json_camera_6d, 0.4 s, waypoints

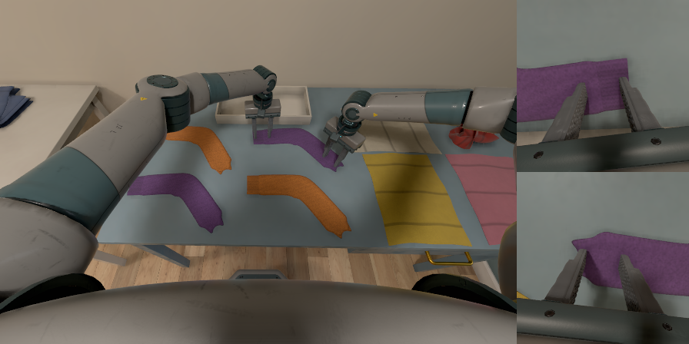R 287 -52 820, 0 53 85, -61 -67 42, 48. L 16 -159 887, 1 52 85, -100 7 -4, 48. Base. Head 0 58. Camera 1511, 0 -53 -85
{"right": {"position": [0.287, -0.052, 0.820], "rotation": [-0.790, 0.522, -0.321, -0.613, -0.670, 0.419], "gripper": 0.048}, "left": {"position": [0.016, -0.159, 0.887], "rotation": [0.083, 0.848, -0.523, -0.997, 0.074, -0.038], "gripper": 0.048}, "base": [0.000, 0.000, 0.000], "head": [0.000, 1.011]}

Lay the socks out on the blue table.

{"right": {"position": [0.286, -0.050, 0.823], "rotation": [-0.790, 0.522, -0.321, -0.613, -0.670, 0.418], "gripper": 0.048}, "left": {"position": [0.016, -0.157, 0.890], "rotation": [0.083, 0.849, -0.523, -0.997, 0.074, -0.038], "gripper": 0.048}, "base": [0.000, 0.000, 0.000], "head": [0.002, 1.011]}
